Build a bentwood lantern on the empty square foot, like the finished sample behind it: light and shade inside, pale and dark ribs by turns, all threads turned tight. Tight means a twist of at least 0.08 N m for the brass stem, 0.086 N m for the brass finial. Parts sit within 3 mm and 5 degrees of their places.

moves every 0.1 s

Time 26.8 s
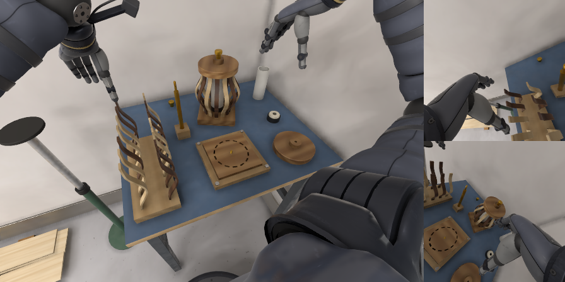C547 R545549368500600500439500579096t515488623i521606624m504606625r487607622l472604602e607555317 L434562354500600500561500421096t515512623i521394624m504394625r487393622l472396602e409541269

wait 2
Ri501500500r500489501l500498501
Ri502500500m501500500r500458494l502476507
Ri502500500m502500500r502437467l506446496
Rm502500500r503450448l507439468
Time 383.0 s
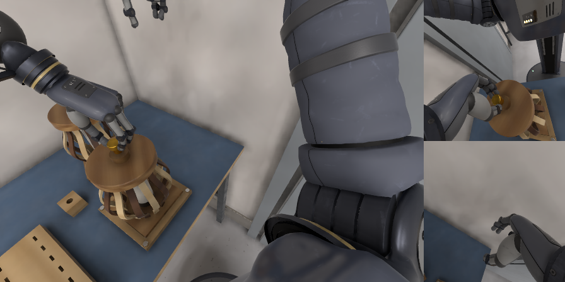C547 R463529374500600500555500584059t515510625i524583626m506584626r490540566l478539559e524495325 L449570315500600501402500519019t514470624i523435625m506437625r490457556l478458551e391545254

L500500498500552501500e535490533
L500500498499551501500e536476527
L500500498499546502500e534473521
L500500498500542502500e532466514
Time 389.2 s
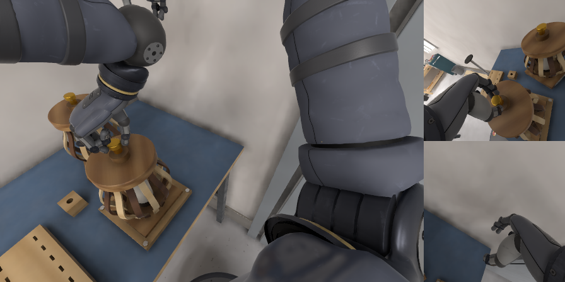C547 R463529374500600500555500584059t515510625i524583626m506584626r490540566l478539559e524495325 L449571315500600500595500530023t516473625i523435626m506436626r490460566l478461560e434497258

Lt500498499i500502499m500501499
Lt500492498i500503498m500503498r500500499l501500499
Lt501485496i499505498m500505497r500500497l501500497
Lt501484496i499506499m500506498
L500499499500502500500i499506498r500500497l501500497
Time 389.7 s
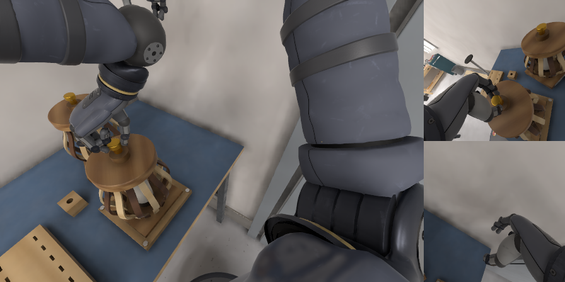C547 R463529374500600500555500584059t515510625i524583626m506584626r490540566l478539559e524495325 L449571315500600500595500530020t515472624i524437625m506437625r490460564l479461557e434497258

L500500499500508500500i499507498r500500497l501499497e489504500
L500501499500513500500m500507497e480508501
L499501499500517500500r500500497l500500498e476511500
L500501499499522500500l500500498e470515500
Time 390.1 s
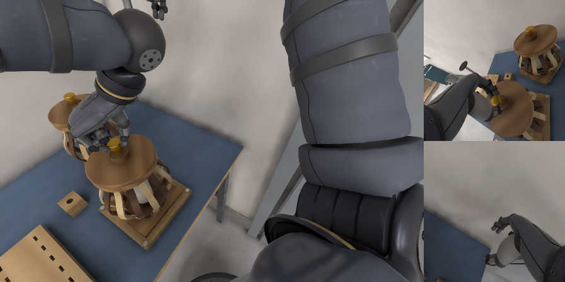C547 R463529374500600500555500584059t515510625i524583626m506584626r490540566l478539559e524495325 L449571315500600500599500512020t516472624i524437625m506437625r490460560l479460554e427499258

L500500499499530500500m500506498r500499497l500500498e464519498
L500500500500538500500
L500501500500546500500
L500501499500551500500r500499498l500499499
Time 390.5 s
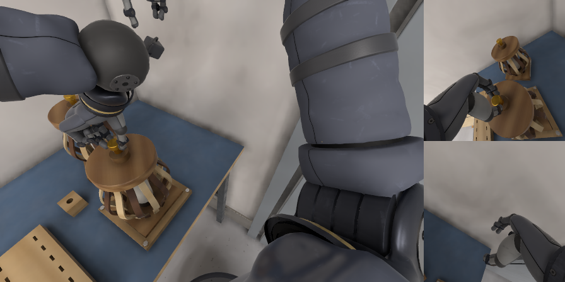C547 R463529374500600500555500584059t515510625i524583626m506584626r490540566l478539559e524495325 L449571315499600500591501458020t516472624i524437625m506437625r490459558l479460552e412504254

L500500499500553499500
L500500499500553499500e456518470
L500501499500553500500r499499499l500499499
L500500499500552500500
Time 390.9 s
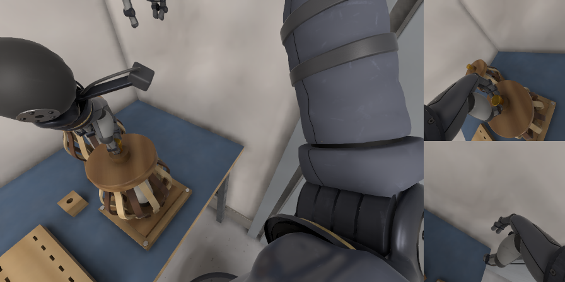C547 R463529374500600500555500584059t515510625i524583626m506584626r490540566l478539559e524495325 L449571315500600500542500409020t516472624i524437625m506437625r490458556l478459551e394512242

L500500499500549499500e469529478
L500501499500547499500
L500500499500545499500
L500500500499545500500e487539503
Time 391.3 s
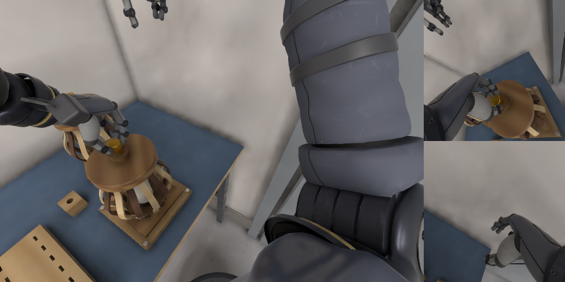C547 R463529374500600500555500584059t515510625i524583626m506584626r490540566l478539559e524495325 L449571315499600500463500407020t516471624i524436625m506436625r490458556l478459551e383525236

L500500500499546500500e493553516
L500500500499548499500
L499501500499551499500
L500501499500553500500
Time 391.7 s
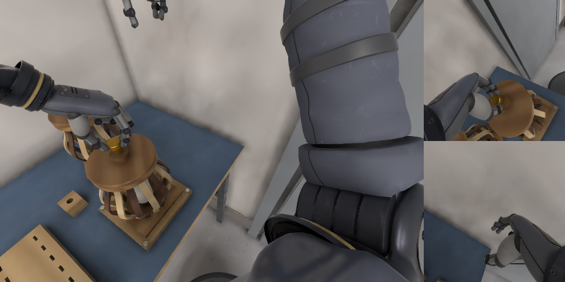C547 R463529374500600500555500584059t515510625i524583626m506584626r490540566l478539559e524495325 L449571315500600500411500455020t516471624i524436625m506436625r490458556l478459551e383543244

L500500499500553500500
L500500500499553500500e529501535
L500500500499553501500
L500500499500553501500e536480532
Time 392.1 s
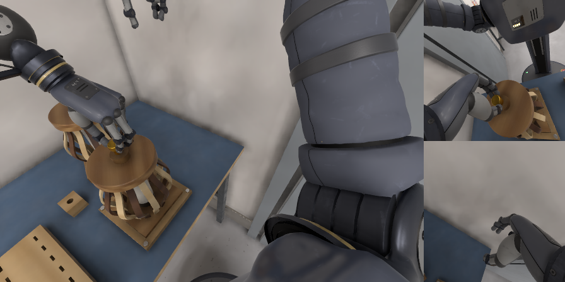C547 R463529374500600500555500584059t515510625i524583626m506584626r490540566l478539559e524495325 L449571315500600500406500533020t515471624i524436625m506436625r490458556l478459551e395546259

L500500499500550501500e535471525
L500500499500545501500e533472520
L500500499500541500500e533462514
L500500499500537500500e534451506
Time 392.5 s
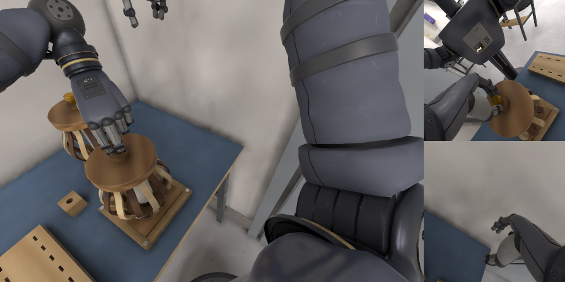C547 R463529374500600500555500584059t515510625i524583626m506584626r490540566l478539559e524495325 L449571314500600500449500586020t515472624i524437625m506437625r490458556l478459551e410532267

L500500499500533501500e537452502
L500500500500526501500e533464500
L499500500500519500500e523478500
L499500499500511500500
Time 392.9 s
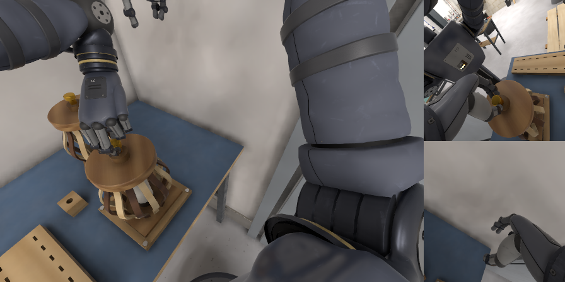C547 R463529374500600500555500584059t515510625i524583626m506584626r490540566l478539559e524495325 L449571315500600500487500599020t516472624i524437625m506437625r490458556l478459551e423517268

L499500499500504500500
hold
hold
Lt502488497i499505499r500499500
Lt501495499i500502499m500502499
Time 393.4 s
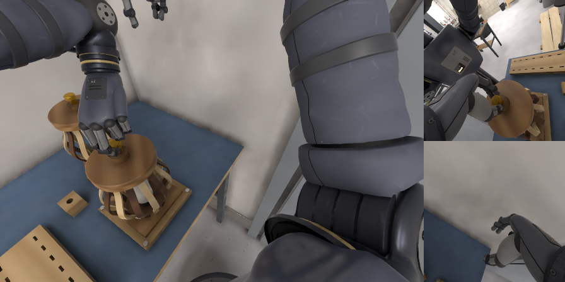C547 R463529374500600500555500584059t515510625i524583626m506584626r490540566l478539559e524495325 L449571315500600500490500600021t516472624i524437625m506436625r490457556l478459551e424516268

Lt500501500i500499500m500499500r500501500
Lt500502500i500498500m500498500r500501500
L500500500500496500500t500503500i500497500m500497500
L500500500500492500500t500503500i500496500m500496500
L500500500500487500500t500505500i500494500m500493500r500500503l501502502e488508498
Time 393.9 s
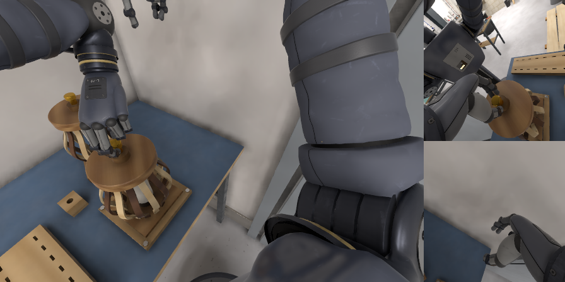C547 R463529374500600500555500584059t515510625i524583626m506584626r490540566l478539559e524495325 L449571315499600500484500599027t515475624i524434625m506433625r490458556l478459551e423517268

L500500500500481500500t500503500i500495500m500495500r500501503l501502505e481514497
L500500500500472500500r500501507l500501504e473519494
L500500500501464500500l500501506e465521489
L499500499501456499500
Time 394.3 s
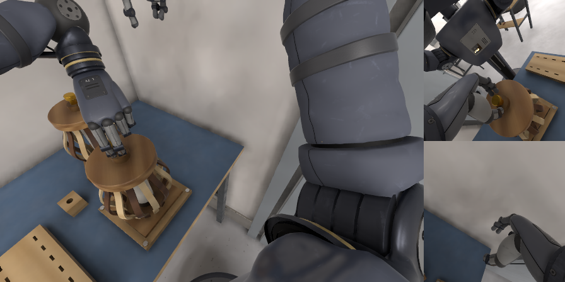C547 R463529374500600500555500584059t515510625i524583626m506584626r490540566l478539559e524495325 L449571315499600501440499580035t515478624i524429625m506428625r490459563l478461557e412524266

L499500499500450499500r500500502e458512474
L500500499500448499500r500500502l501500502e456519471
L500499499500447500500e459513466
L500499500501447500500r500500502
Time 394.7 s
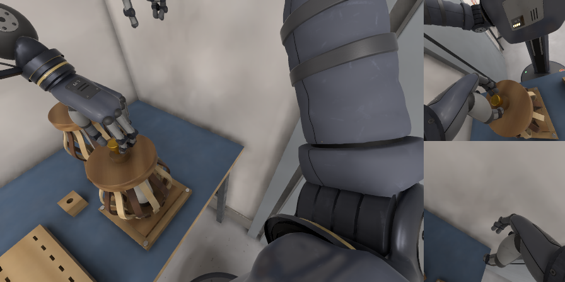C547 R463529374500600500555500584059t515510625i524583626m506584626r490540566l478539559e524495325 L449571315499600499403499523035t515479624i524429625m506428625r490459565l479461559e394529254

L500499500501447500500
L501499499501447499500e483473459
L501500499501447499500
L500500499501450500500e507453467
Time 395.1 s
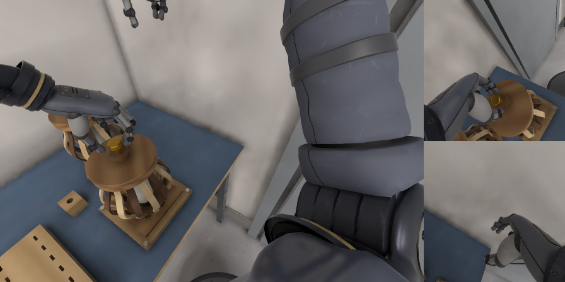C547 R463529374500600500555500584059t515510625i524583626m506584626r490540566l478539559e524495325 L449571315499600499416499446035t515479624i524429625m506428625r490459566l479461560e386519237

L501500499501454500500
L501499500501456500500e538437481
L501500500501457500500
L501500500500457500500e577435492
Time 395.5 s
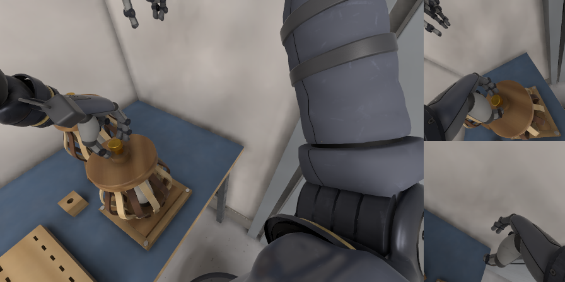C547 R463529374500600500555500584059t515510625i524583626m506584626r490540566l478539559e524495325 L450571315500600500467500405035t515479624i524429625m506428625r490459566l479461560e402494229

L500500499500456500500
L499499500500454501500
L499499500500451501500e571481508
L499500501500448500500e538498517
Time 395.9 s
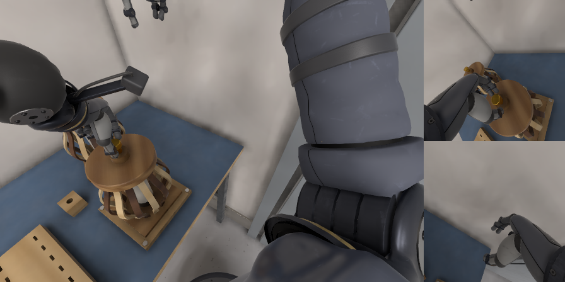C547 R463529374500600500555500584059t515510625i524583626m506584626r490540566l478539559e524495325 L449571314500600500535500406035t515479624i524429625m506428625r490459566l479461560e437477229

L498500501500447500500e514509526
L499501501500446500500e501517534
L501501500500446500500e494523540
L502500500500448500500e488529543
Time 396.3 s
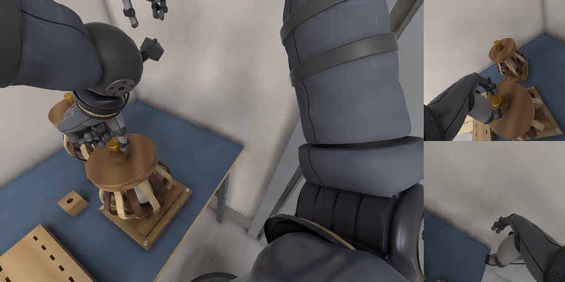C547 R463529374500600500555500584059t515510625i524583626m506584626r490540566l478539559e524495325 L449571315500600501595500470035t515479624i524429625m506428625r490459566l479461560e440482242

L501500500499454500500e485531539
L500501499499463500500e486530533
L500501499499473500500e488525524
L500501499499480499500e490519517
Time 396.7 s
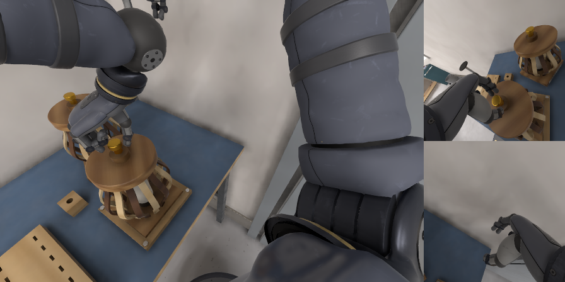C547 R463529374500600500555500584059t515510625i524583626m506584626r490540566l478539559e524495325 L449571315499600501598501520035t515479624i524429625m506428625r490459566l479461560e435494255

L500500499499489499500
L500500499500496500500
hold
hold
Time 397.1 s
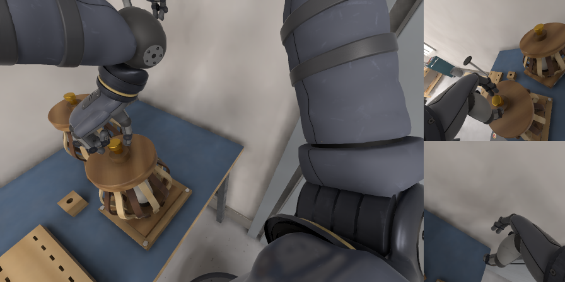C547 R463529374500600500555500584059t515510625i524583626m506584626r490540566l478539559e524495325 L449571315499600501596500527035t515479624i524429625m506428625r490459566l479461560e433497258

L500500500t500498500i500502500m500503500
Lt500495500i500505500m500505500
Lm500505500
Lt500496500i500505500m500505500
Lt500496500i500505500m500505500
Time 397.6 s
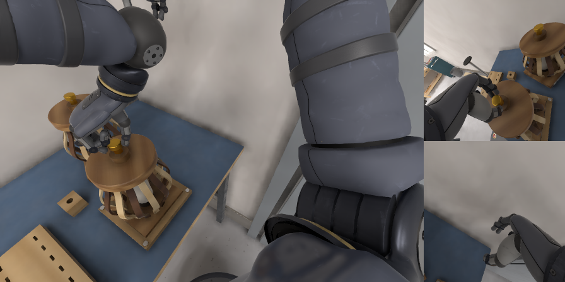C547 R463529374500600500555500584059t515510625i524583626m506584626r490540566l478539559e524495325 L449571315500600500596500526025t515474624i524434625m506434625r490459566l479461560e433497258

Lt500496500i500505500m500505500
Lt500501500i500503500m500506500
Lt500495499m500502499r500500499l500500499
Lt501489497i499504498m500503497r500500497l500500498
Lt501485496i499505498m500504497l501500497
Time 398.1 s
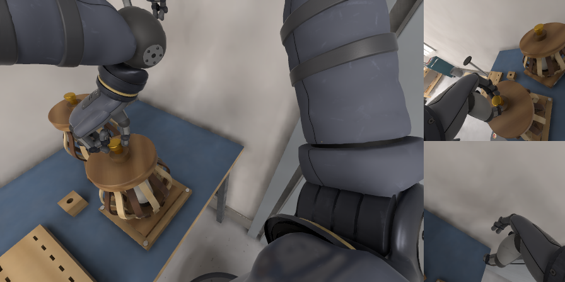C547 R463529374500600500555500584059t515510625i524583626m506584626r490540566l478539559e524495325 L449571315500600500596500526022t515474625i524437626m507437626r490459566l479461559e434497258

Lt501487497r500500497
L500500500500505500500t501487497i499506498m499506498r500500497l501499497e492504501
L500500500500511500500r500500497e483507501
L499501500500515500500i499507498r500500497l500500498e478510500
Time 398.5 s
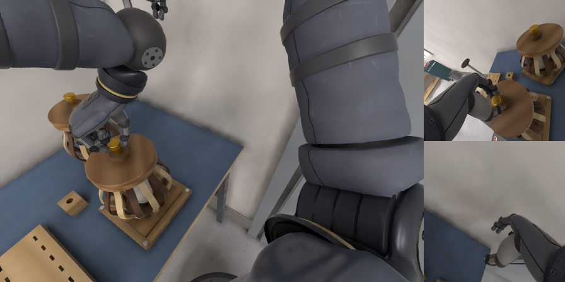C547 R463529374500600500555500584059t515510625i524583626m506584626r490540566l478539559e524495325 L449571315500600500598500519020t516472624i524436625m506437625r490459561l479460555e430498258

L499501500500519500500r500500497l500500498e474513500
L500501500499526500500t501486496m500506498l500500498e466519499
L500501500500534500500i499507498r500499497l500499498e463518495
L499501500500542500500l500499498
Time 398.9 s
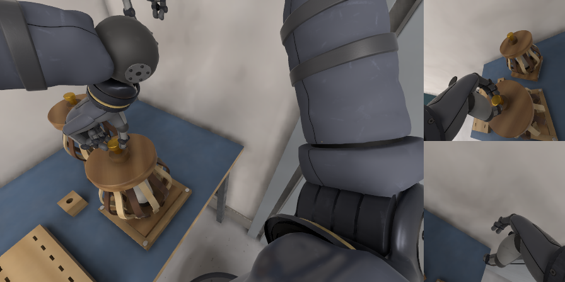C547 R463529374500600500555500584059t515510625i524583626m506584626r490540566l478539559e524495325 L449571315500600500598500480020t516472624i524437625m506437625r490459558l479460553e416505257

L500501499500549500500
L500501499500553500500
L500501500500554500500t500486496r500499499l500499499e458515470
L500501500499553500500
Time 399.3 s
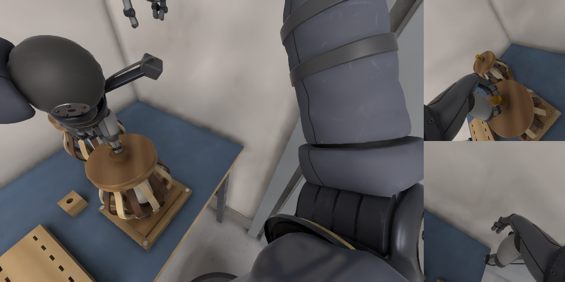C547 R463529374500600500555500584059t515510625i524583626m506584626r490540566l478539559e524495325 L449571315499600500557500418019t516472624i524437625m506438625r490458557l478459551e399509246

L500500499499553500500
L500501499500551499500e466529476
L500501499500548499500
L500500499500547499500
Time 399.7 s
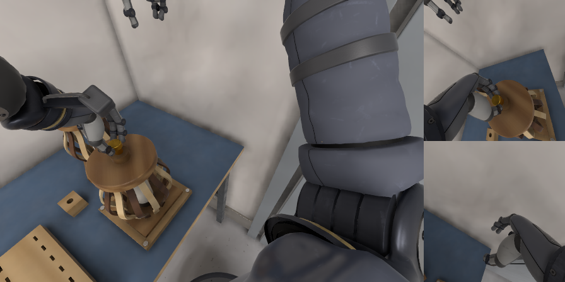C547 R463529374500600500555500584059t515510625i524583626m506584626r490540566l478539559e524495325 L449571315499600500493500400019t515471624i524436625m506437625r490458556l478459551e385521237

L500500499500545499500
L501500500500545499500e491547510
L500500500499548500500e499554522
L500501499499550500500
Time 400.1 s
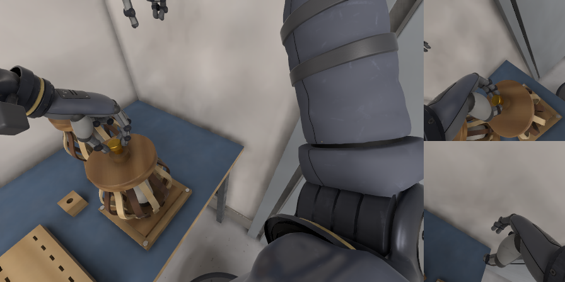C547 R463529374500600500555500584059t515510625i524583626m506584626r490540566l478539559e524495325 L449571315499600500425499434019t515471624i524436625m506437625r490458556l478459551e381540241

L500501499499552500500
L500500499499553500500
L500501499499553500500i498509498r499499500e527502534
L500501499500553500500
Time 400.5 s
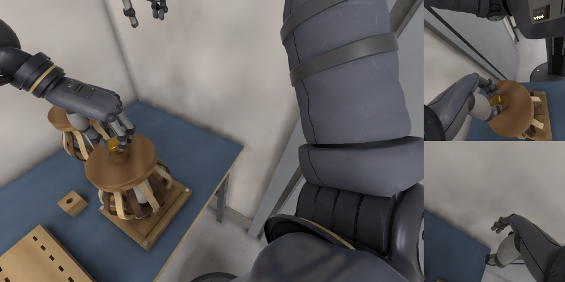C547 R463529374500600500555500584059t515510625i524583626m506584626r490540566l478539559e524495325 L449571315500600500400500507019t514471624i524436625m506437625r490458556l478459551e390547254

L500501499500553500500e534483532
L500501500500553501500e536471527
L500500500500548501500e536469523
L500500499500543501500e534464516
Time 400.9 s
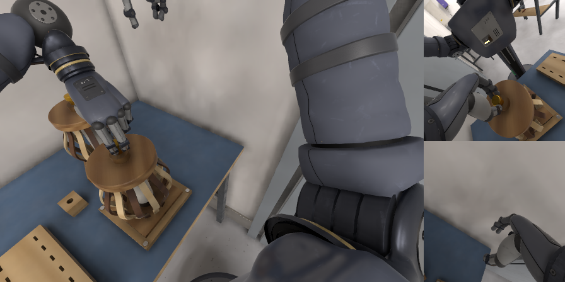C547 R463529374500600500555500584059t515510625i524583626m506584626r490540566l478539559e524495325 L449571315500600500434500575019t514472624i524437625m506437625r490457556l478459551e405538266

L500501500500540501500t503486497e536453508
L500500500500535501500e538451503
L499500500500529500500e535461501
L499500500500522500500e527474500
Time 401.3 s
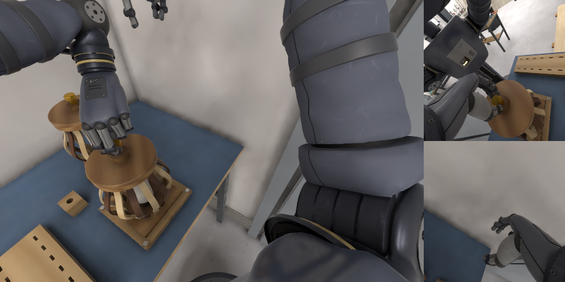C547 R463529374500600500555500584059t515510625i524583626m506584626r490540566l478539559e524495325 L449571315500600500481500598019t515472624i524437626m506438625r490457556l478459551e420519268

L499500500500515500500e517485499
hold
hold
hold
Lt500492498i499504499m500503499
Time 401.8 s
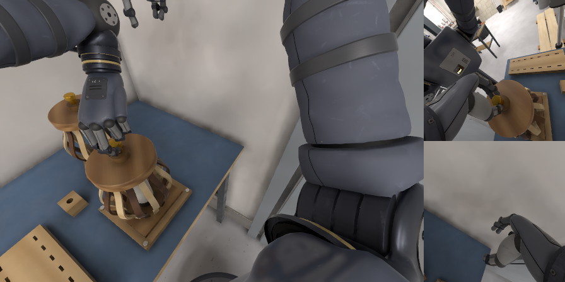C547 R463529374500600500555500584059t515510625i524583626m506584626r490540566l478539559e524495325 L449571315500600500494500600019t515472625i524437626m506438625r490457556l478459551e425515268

Lt500499500i500501500m500501500
Lt500501500i500499500m500499500
Lt500503500i500497500m500497500
L500501500500497500500t500503500i500496500m500496500
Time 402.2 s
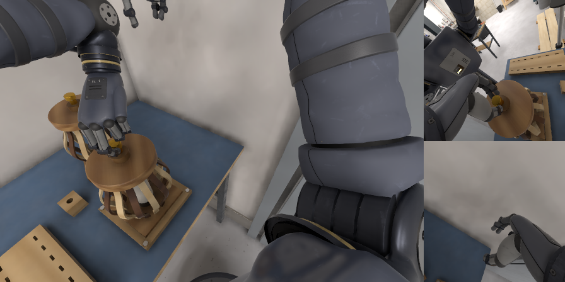C547 R463529374500600500555500584059t515510625i524583626m506584626r490540566l478539559e524495325 L449571315500600500494500600023t515474625i524435626m506436625r490457556l478459551e425515268

L500501500500492500500t500506500i500493500m500492500r500501502l500501501e493505500
L500500500500486500500t500504500l500501503e486510499
L500499499500481500500r500502506l501502506e480514498
L499500499500473500500m501499500r500501504e472520495
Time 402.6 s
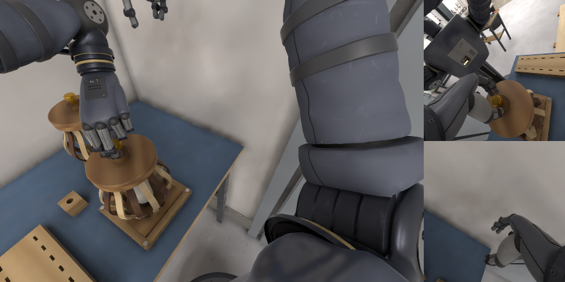C547 R463529374500600500555500584059t515510625i524583626m506584626r490540566l478539559e524495325 L449571314500600500469500595035t515479625i524428626m506428625r490459561l478461555e420519268

L499500500501464500500e466521491
L499500500501456500500r500500502l500500502
L500500499500450500500t500499500e459512476
L501500499500447499500r500500502l500500502e455519471
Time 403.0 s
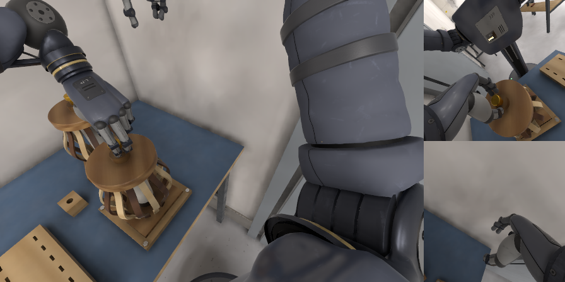C547 R463529374500600500555500584059t515510625i524583626m506584626r490540566l478539559e524495325 L449571315499600500422499562036t515479625i524428626m507428625r490459563l478461558e404526261

L500499499501447499500r500500502e457514466
L499499499501447499500r500500502
L500499500501447499500l501500501e473484458
L501500500501447500500r500501501
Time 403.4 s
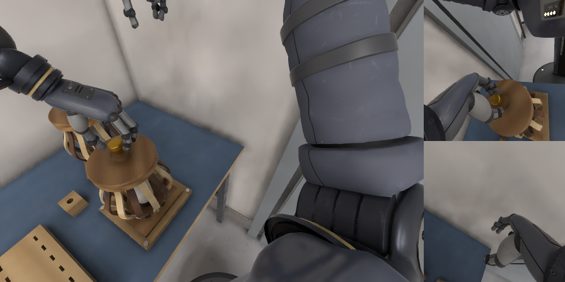C547 R463529374500600500555500584059t515510625i524583626m506584626r490540566l478539559e525495325 L449571315499600500403499477035t515478625i524428626m507428625r490459565l479461559e389526246

L501499499501447500500e494463462
L501499499501450499500
L501500499501453499500e522444473
L501500500500454500500
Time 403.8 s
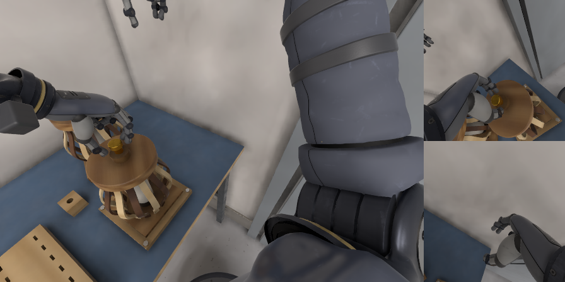C547 R463529374500600500555500584059t515510625i524583626m506584626r490540566l478539559e524495325 L449571315500600500444500417035t515478625i524428626m507428625r490460566l479461560e391507232

L501500500500455501500e564429486
L501500500500455501500
L500499499500453501500e605442495
L499499499501451501500e604461500
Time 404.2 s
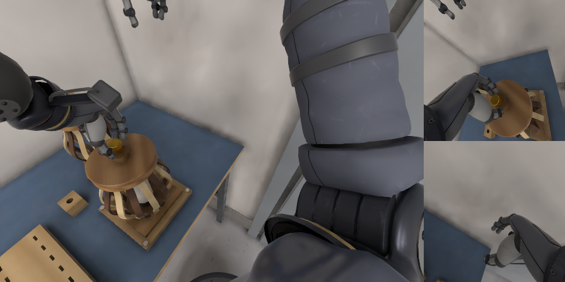C547 R463529374500600500555500584059t515510625i524583626m506584626r490540566l478539559e524495325 L450571314500600499510499400035t515478625i524428626m507428625r490460566l479461560e425480228

L498499500501449501500e577484507
L498501501500447500500e543500515
L498501501500446500500e517509524
L499501501500447501500e501515532
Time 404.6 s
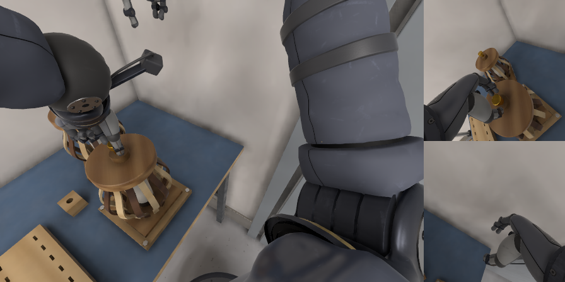C547 R463529374500600500555500584059t515510625i524583626m506584626r490540566l478539559e524495325 L449571315500600500578500437035t515478625i524428626m507428625r490460566l479461560e446477233

L500500501500447501500e491521539
L501500500500449500500e485526541
L501500499499457500500e484527536
L500501499499466500500e484525530
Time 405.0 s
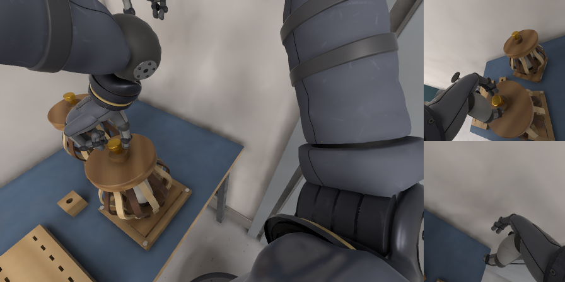C547 R463529374500600500555500584059t515510625i524583626m506584626r490540566l478539559e524495325 L449571315499600501600501501035t515478625i524428626m507428625r490460566l479461560e442487249

L500501499499475499500e487520522
L500500499499482499500e490515515
L500500499500491500500
hold
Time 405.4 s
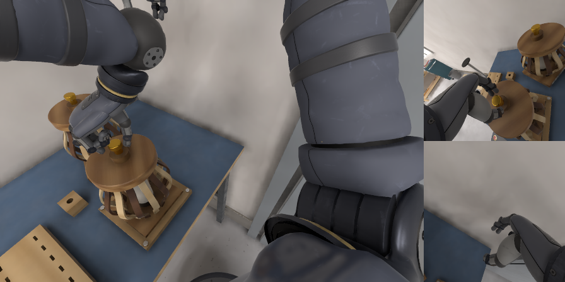C547 R463529374500600500555500584059t515510625i524583626m506584626r490540566l478539559e524495325 L449571314500600501597500523035t515478625i524428626m507428625r490460566l479461560e438493255

hold
hold
L500500500t500494500i500507500m500505500
hold
Lt500494500i500507500m500505500
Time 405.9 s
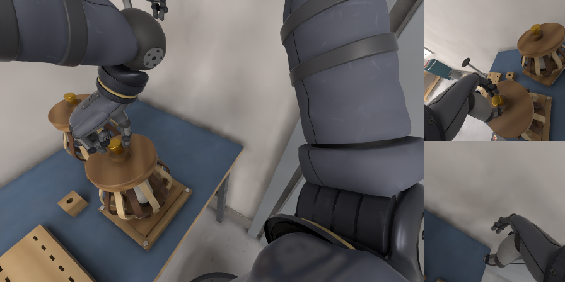C547 R463529374500600500555500584059t515510625i524583626m506584626r490540566l478539559e524495325 L449571315500600500597500523029t515475625i524432626m507431626r490460566l479461560e438493255

Lt500499500i500507500m500506500
Li500507500
Li500502499m500506500
Lt500495499i499505498m500501499
